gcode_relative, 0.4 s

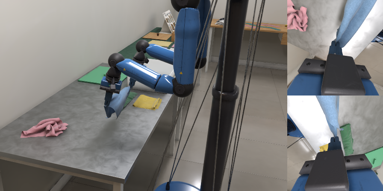R 396 -103 995, 22 6 -97, 97 -10 22, 2. L 423 191 995, 23 -5 -97, -95 -23 -21, 2. Base. Camera -127 1472 1612, 26 -89 -38, -96 -29 4

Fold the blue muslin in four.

T1 G91 G1 X-31.7 Y-21.7 Z23.7 A0.1 B-3.9 C3.7 S5.6
T2 G91 G1 X-48.8 Y-16.8 Z23.9 A-1.6 B-3.8 C1.6 S0.0
